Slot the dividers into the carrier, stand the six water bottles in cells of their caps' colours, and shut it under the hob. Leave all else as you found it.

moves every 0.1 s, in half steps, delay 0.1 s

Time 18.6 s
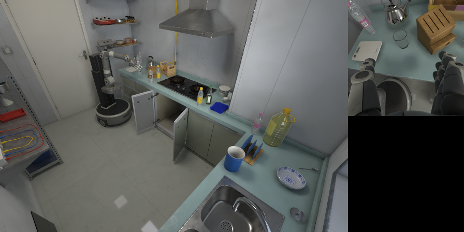C535 R367712862529566569578525443152t500408676i530590678m500590678r470590678e257670854

hold
R500498500
R500490500e500490500
R500480500e500480500
R500472500e500470500
R500464500e500464500
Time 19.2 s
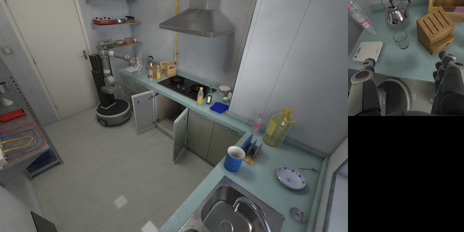C535 R367708862529566569578525443152t500408676i530590678m500590678r470590678e257666854

R500456500e500460500
R500450500e500460500
R500454500e500460500
R500458500e500460500
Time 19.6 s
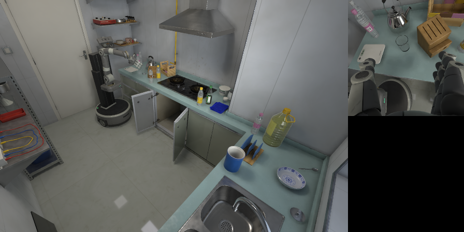C535 R367698862529566569578525443152t500408676i530590678m500590678r470590678e257658854

R500460500e500460500
R500462500e500460500
R500462500e500460500
R500460500e500460500
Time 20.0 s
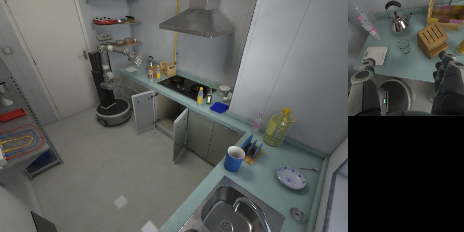C535 R367690862529566569578525443152t500408676i530590678m500590678r470590678e257651854

R500460500e500460500
R500460500e500460500
R500460500e500460500
R498460499e500460500
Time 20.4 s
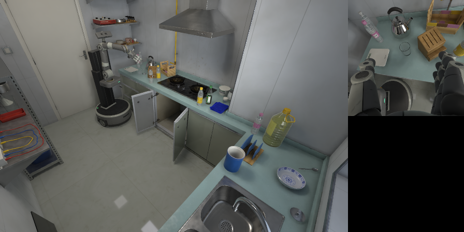C535 R367680862529566569578525443152t500408676i530590678m500590678r470590678e257639854

R498462499e500460500
R500460500e500460500
R500460500e500460500
R500460500e500460500
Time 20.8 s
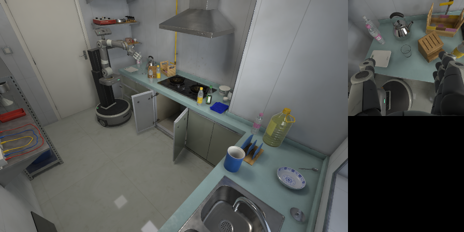C535 R367672862529566569578525443152t500408676i530590678m500590678r470590678e257633854

R500460500e500460500
R500460500e500460500
R500460500e500460500
R500460500e500460500
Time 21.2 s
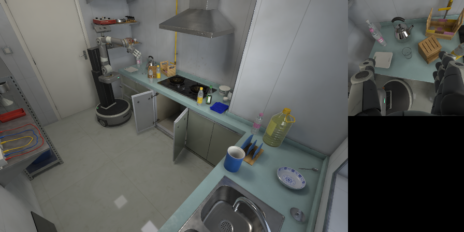C535 R367662862529566569578525443152t500408676i530590678m500590678r470590678e257621854

R500460500e500460500
R500462500e500460500
R500468500e500460500
R500476500e500464500
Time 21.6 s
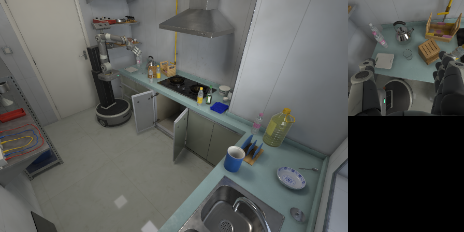C535 R367653862529566569578525443152t500408676i530590678m500590678r470590678e257612854

R500486500e500476500
hold
R500498500
hold
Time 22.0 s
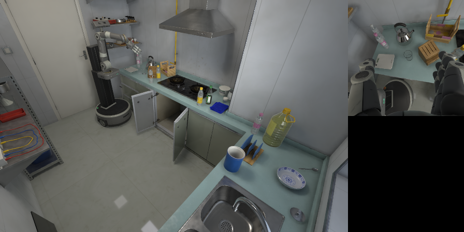C535 R367651862529566569578525443152t500408676i530590678m500590678r470590678e257609854

hold
hold
R520488503498508499500t500505500i500495500m500495500r500495500
R542476505497516497500t500512500i500488500m500488500r500488500
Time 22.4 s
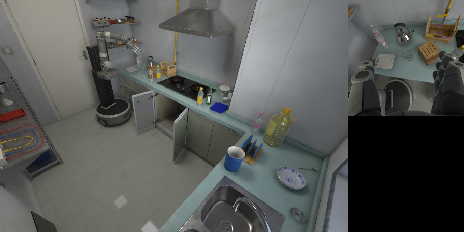C535 R368650862531566568577525441152t500409676i530589678m500589678r470589678e257609855

R566464510495524495500i500489500m500489500r500489500
R584456513492532492500t500510499i500490499m500490499r500490499
R591452517493536490500t500508499i500490499m500490499r500490499
R588450518493540488500t500507500i500489500m500489500r500489500
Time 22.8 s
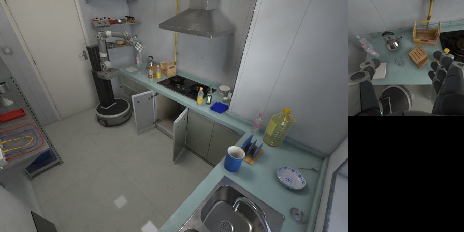C535 R386641865547568556563518425127t500422676i530573678m500573678r470573678e260610854

R583454517494540486500t500506500i500488500m500488500r500488500
R574460518497540482500t500507500i500488500m500488500r500488500
R564466518497540481500t500508500i500488500m500488500r500488500
R553468517496538478500t500508499i500488500m500488500r500488500
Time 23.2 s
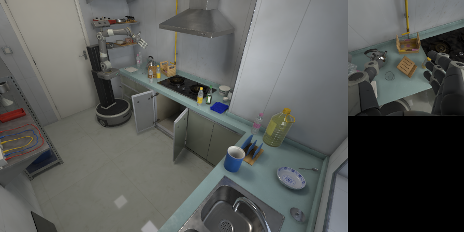C535 R403633868568563537540510409105t500430676i530559678m500559678r470559678e260610855

R544472514497536474500t500509499i500488500m500488500r500488500
R535480510498532470500t500510500i500488500m500488500r500488500
R522484504498528470500t500510500i500488500m500488500r500488500
R512488501497524472500t500511500i500488500m500488500r500488500
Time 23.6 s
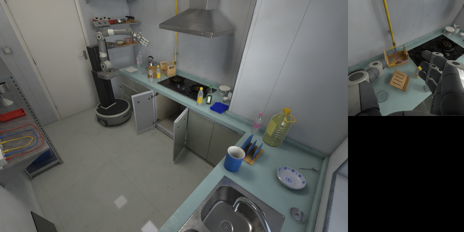C535 R412628870586549517518503402081t500440676i530544678m500544678r470544678e255609859

R506492500498518477500t500511500i500488500m500488500r500488500
R504496499499512483500t500511500i500488500m500488500r500488500
R502498501498506491500t500512500i500488500m500488500r500488500
Rt500512500i500488500m500488500r500488500
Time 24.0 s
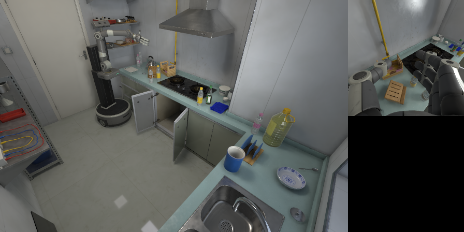C535 R413626870592538509509500400053t500453676i530530678m500530678r470530678e251610861

Rt500512500i500495500m500495500r500495500
Rt500512500i500495500m500495500r500495500
Rt500512500i500497500m500497500r500497500
Rt500513500i500497500m500497500r500497500
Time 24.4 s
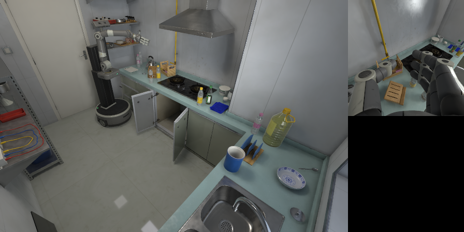C535 R413626870592538508509500400032t500467676i530522678m500522678r470522678e251610861

Rt500503499
Rt500510497i500494498m500494498r500494498
R500500492500502500500t500502500i500499500m500499500r500499500
R500500471500506500500t500509498i500496499m500496499r500496499
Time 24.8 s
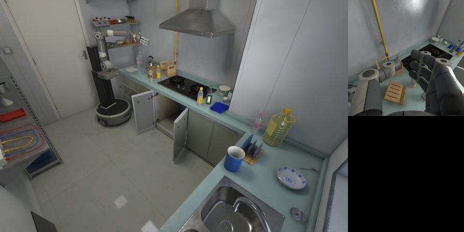C535 R413626869592538508508500400019t500476675i530518677m500518677r470518677e251610861

R499498444501510498500t500501501i500502501m500502501r500502501
R499498415501516498500t500504499i500499500m500499500r500499500
R498500394501520498500t500499502i500503501m500503501r500503501
R495502382501522498500t500499501
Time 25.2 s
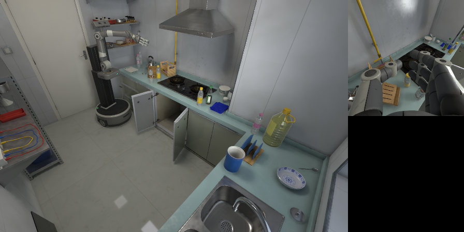C535 R413626852593536497497500400017t500479675i530518678m500518678r470518678e251610861

R488502378498522499500
R482500379498522499500i500501500m500501500r500501500
R479498382501522498500
R474500383501524498500
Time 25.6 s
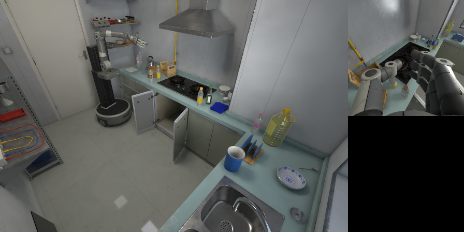C535 R410626828592536484483500402020t500478676i530520678m500520678r470520678e251610861

R468500383499524498500
R462500384499524498500
R457500384499524498500
R454500388498522499500
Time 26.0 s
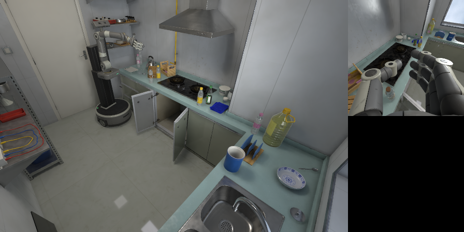C535 R402626798588534466463500407020t500478676i530521678m500521678r470521678e251610861

R449500390500522500500
R445500393501524498500
R438502394498524499500
R435500399498524499500
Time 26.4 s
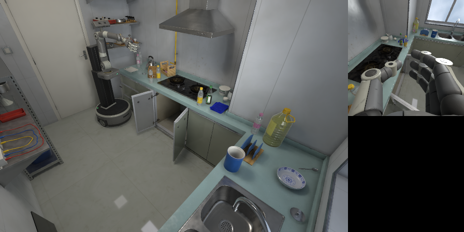C535 R390626773581533451448500415020t500478676i530521678m500521678r470521678e251610861

R430500400499524498500
R425500402499522498500
R424500408498522499500
R424500416498522499500
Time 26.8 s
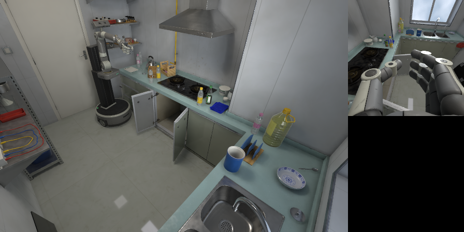C535 R373626751572531438434500425020t500478676i530521678m500521678r470521678e251610861

R431500427498520499500
R449500446500514500500
R466502464500510500500
R484500483
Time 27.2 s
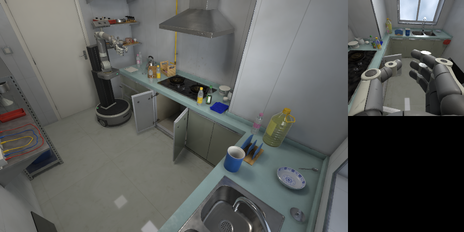C535 R361626738564531430426500432020t500478676i530521678m500521678r470521678e251610860

hold
hold
R512508516503494503500t500498500i500502500m500502500r500502500
R526516534506486508500t500490500i500510500m500510500r500510500
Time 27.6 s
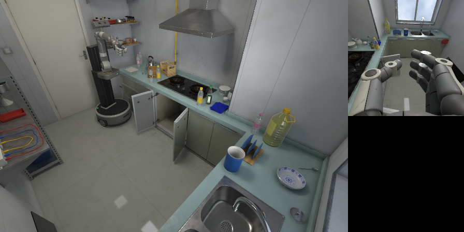C535 R362627739565532431427500432021t500477676i530521678m500521678r470521678e251610860

R541524553507478512500t500486500i500514500m500514500r500514500
R550532566508470517500i500511500m500511500r500511500
R553536571507466519500
R553538571505462518500
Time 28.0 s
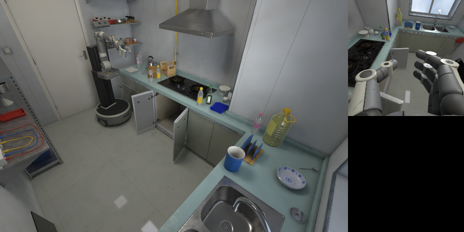C535 R372634753573544447443496418046t500465676i530534678m500534678r470534678e250610858

R552538568501462517500
R551538564500462515500
R549538557498460514500
R548538551497460512500
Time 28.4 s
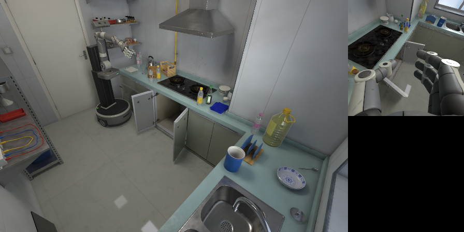C535 R382642767579552467467491406048t500463676i530534678m500534678r470534678e253609855

R547538546495460511500
R547538546493458510500
R550538545492460508500
R552540544488462505500
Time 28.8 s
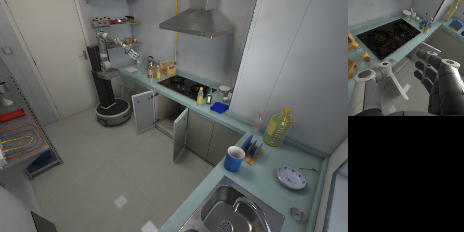C535 R394652779581558492502484401048t500463676i530534678m500534678r470534678e263610849

R553538542487462503500
R549536539487466501500
R540530528490476499500
R528522520492484498500
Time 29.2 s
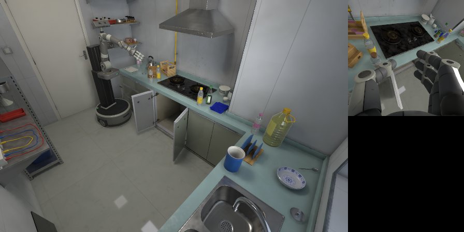C535 R404659787580559505524476406048t500463676i530534678m500534678r470534678e270611845

R512510510496492499500
hold
R500498500
hold
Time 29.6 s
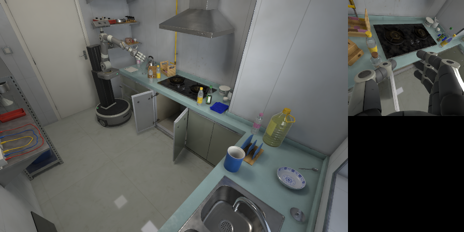C535 R407661789580559508529473408048t500463676i530534678m500534678r470534678e273612843

hold
hold
B496500500
B483500500
B468500500
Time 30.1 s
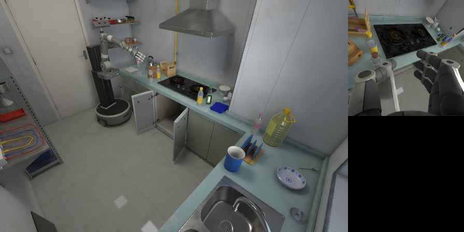C535 R405662790580559508529473408048t500463676i530534678m500534678r470534678e271612845

B459500500
B460500500
B471500500
B487500500
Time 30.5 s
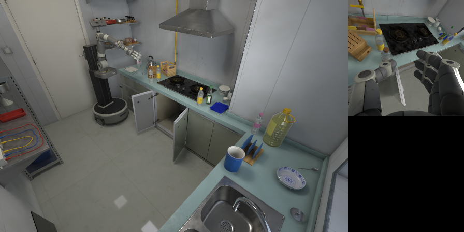C535 R389660799581559508529473408048t500463676i530534678m500534678r470534678e256612853

B498500496
B501500487
B500500476
R494498498 B500500466
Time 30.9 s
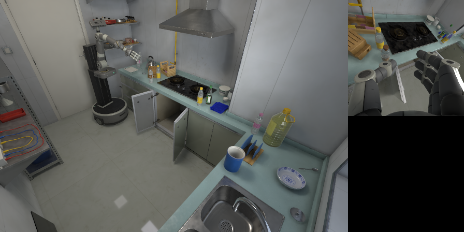C535 R388661794581559506526473407048t500463676i530534678m500534678r470534678e255612852

B500500457
R501500498 B500500448
R499498498 B500500441
B500500435
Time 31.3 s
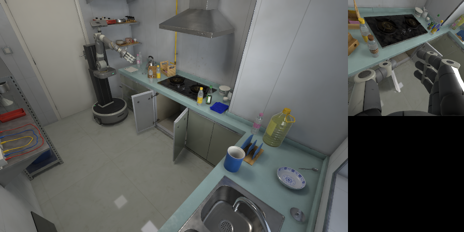C535 R375661772581559494513473405048t500463676i530534678m500534678r470534678e252612849

B500500431
B500500427
R498500499 B500500424
B500500422
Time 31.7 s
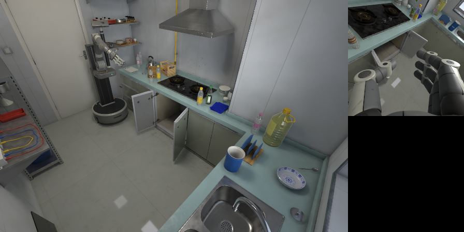C535 R344661737577559474489473404048t500463676i530534678m500534678r470534678e245612842

B500500423
B500500424
B500500427
B500500432
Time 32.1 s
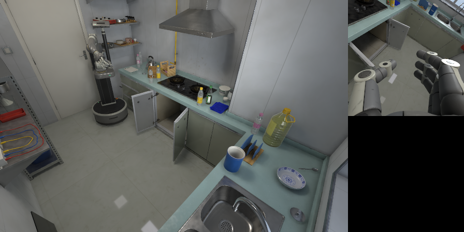C535 R314661715570559459469473409048t500463676i530534678m500534678r470534678e239612838

B500500437
R502500501 B500500444
B500500451
B500500460
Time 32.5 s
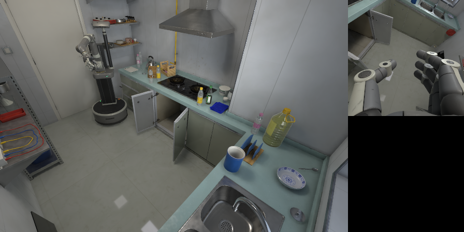C535 R283661701561559447453473416048t500463676i530534678m500534678r470534678e232612836

R502500501 B500500469
B500500479
R504500501 B500500489
hold
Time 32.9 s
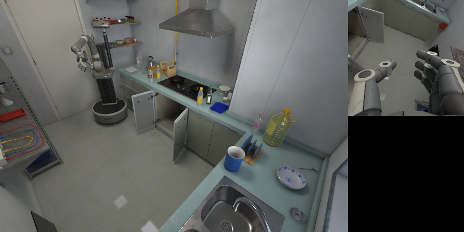C535 R268661696556559442445473421048t500463676i530534678m500534678r470534678e229612835

hold
hold
hold
B501500500
B504500500
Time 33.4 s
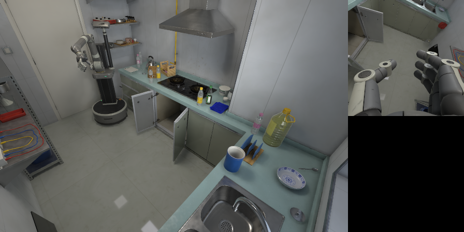C535 R268661696556559442445473421048t500463676i530534678m500534678r470534678e229612835

B509500501
B515500502
B519500502
B524500502
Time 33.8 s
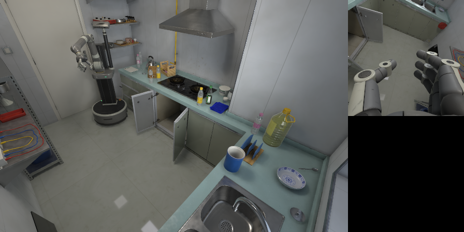C535 R269661693556559442445473421048t500463676i530534678m500534678r470534678e229612832

B528500503
B533500504
B537500504
B541500505
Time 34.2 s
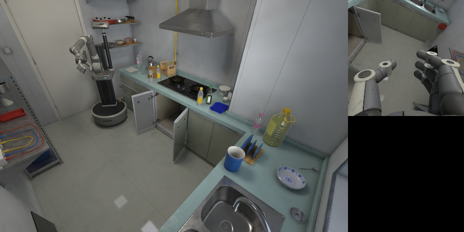C535 R273661679557559442446473420048t500463676i530534678m500534678r470534678e232612815

B545500505
B549500505
B552500506
B555501507
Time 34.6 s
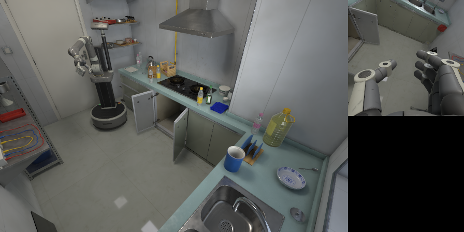C535 R279661659557559443447473419048t500463676i530534678m500534678r470534678e237612794

B558501507
B561500505
B564500505
B566500507
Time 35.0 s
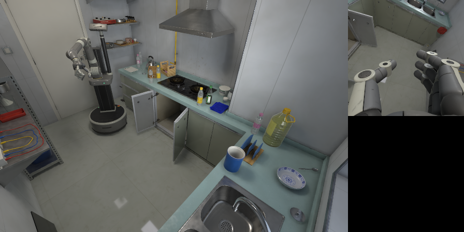C535 R288661634558559444449473418048t500463676i530534678m500534678r470534678e243612768

B567501508
B569501508
B571500506
B572500506
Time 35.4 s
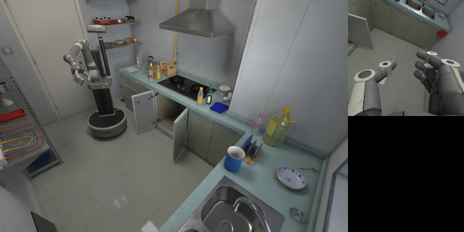C535 R298661610560559446451473417048t500463676i530534678m500534678r470534678e249612745

B573501509
B573501509
B573500506
B572500506
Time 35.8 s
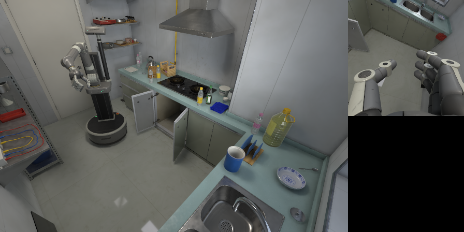C535 R311661575561559447453473416048t500463676i530534678m500534678r470534678e260612706

B571501508
B571501509
B570500506
B568500506
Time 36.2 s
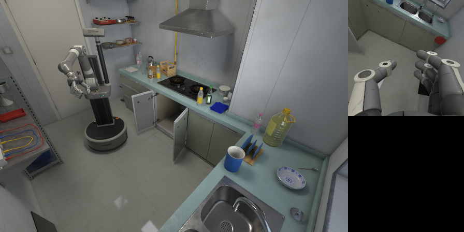C535 R324661546562559449455473415048t500463676i530534678m500534678r470534678e269612675

B566501508
B563501508
B561500505
B559500504
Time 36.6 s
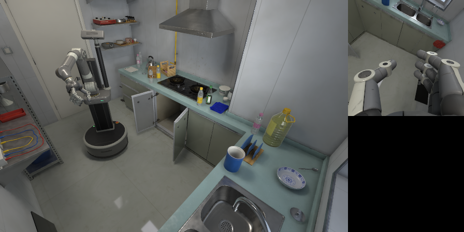C535 R335661522563559450457473414048t500463676i530534678m500534678r470534678e276612654

B556500506
B552500506
B549500506
B546500506
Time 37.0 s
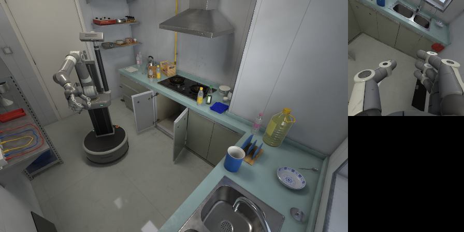C535 R345661499564559451458473413048t500463676i530534678m500534678r470534678e285612630

B541500505
B537500504
B533500504
B529500503
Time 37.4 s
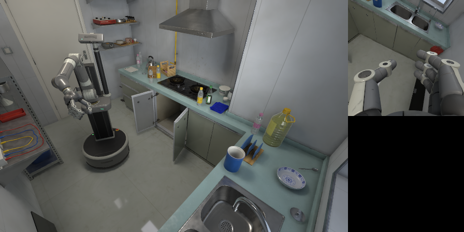C535 R354661481565559452459473413048t500463676i530534678m500534678r470534678e292612609

B524500503
B519500502
B515500502
B510500501
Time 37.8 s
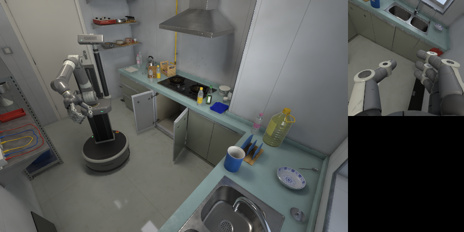C535 R359661472565559452460473412048t500463676i530534678m500534678r470534678e296612601

B505500500
B502500501
B502500504
B503500509
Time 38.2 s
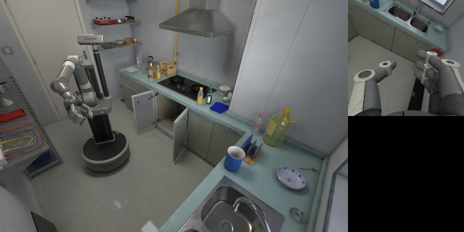C535 R360661470565559453460473412048t500463676i530534678m500534678r470534678e296612600

B506500515
B508500520
B510501525
R502500501 B512501529
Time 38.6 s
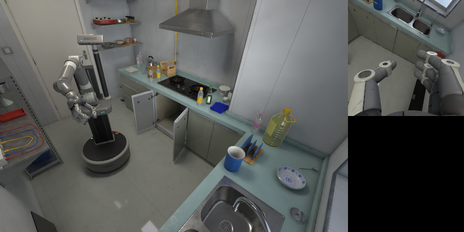C535 R368661471567559455464473411048t500463676i530534678m500534678r470534678e299612598

B514501533
R502500501 B515501538
B517501543
B519501546
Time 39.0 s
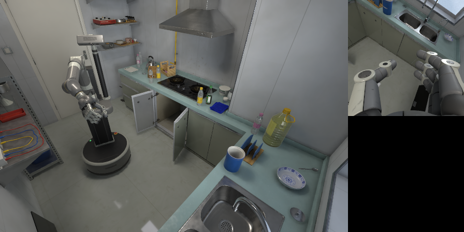C535 R387661475572559463474473407048t500463676i530534678m500534678r470534678e305612594

B520501550
B522501554
R501500502 B524502559
B525502562
